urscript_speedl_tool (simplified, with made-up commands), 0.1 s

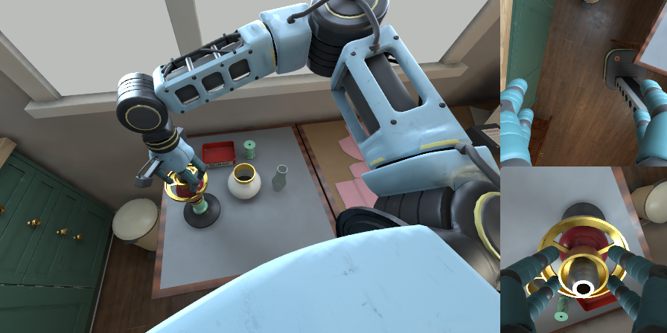R -162 406 240, 0 100 0, -94 0 33, 49, tips 18 -33 131, 19 33 131, -19 32 131, -19 -32 131. L -518 165 -70, 0 100 0, 88 0 47, 112, tips 19 66 131, 19 -66 131, -19 -66 131, -19 66 131. Base. Head -28 56. Camera 626, 0 83 56, 100 0 0

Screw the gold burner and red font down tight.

right: speedl(in_tool([0.000, -0.004, 0.004, 0.00, 0.00, -2.05]), a=5)
right: rq_move(143)
right: set_thumb([0.000, 0.000, 0.000])
right: set_index([0.000, 0.000, 0.000])
right: set_middle([0.000, 0.000, 0.000])
right: set_ring([0.000, 0.000, 0.000])
left: speedl(in_tool([0.000, 0.000, 0.000, 0.00, 0.00, 0.00]), a=5)
left: rq_move(0)
left: set_thumb([0.000, 0.000, 0.000])
left: set_index([0.000, 0.000, 0.000])
left: set_middle([0.000, 0.000, 0.000])
left: set_ring([0.000, 0.000, 0.000])
set_base([0.000, 0.000, 0.00])
set_head([0.00, 0.00])
